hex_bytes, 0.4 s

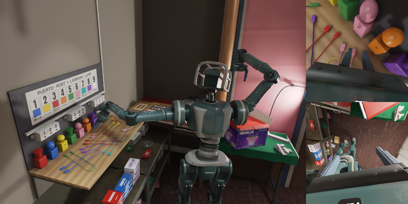R 670 413 1601, 0 100 0, 100 0 2, 110. L -458 761 1466, -59 77 -24, -37 0 93, 30. Base. Camera 827, 0 35 94, 100 0 0

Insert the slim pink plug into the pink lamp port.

8008008008008008000008177C881581A7F87CFBA8800800800
